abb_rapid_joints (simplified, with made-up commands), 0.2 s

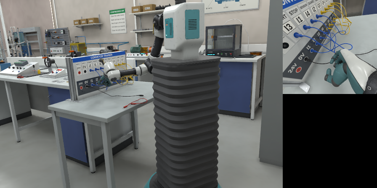R joints -3 28 92 -21 -89 165, 364 -556 900, 58 -48 -66, -76 -61 -23, 9, tips 18 30 106, 18 64 108, 7 44 74, -10 40 66, -21 39 59. Torso joints 432. Base. Camera 780 1196 1256, -38 -89 -25, -91 41 -6
MoveAbsJ [-3.4,28.1,92.2,-20.7,-89.2,165.2], v10, fine, tool0;
g_MoveTo 8.9;
Set_thumb [17.6,30.0,105.9];
Set_index [17.6,63.9,107.6];
Set_middle [6.6,43.7,73.6];
Set_ring [-9.7,40.5,65.9];
Set_little [-21.4,39.0,59.5];
Set_torso [431.8];
Set_base [0.0,0.0,0.0];

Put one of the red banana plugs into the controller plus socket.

MoveAbsJ [-7.8,30.2,94.6,-21.5,-85.1,158.3], v100, fine, tool0;
g_MoveTo 9.2;
Set_thumb [17.6,29.9,105.8];
Set_index [17.9,64.5,107.6];
Set_middle [6.6,43.8,73.8];
Set_ring [-9.8,40.5,66.1];
Set_little [-20.9,38.9,59.0];
Set_base [0.0,-0.1,0.0];
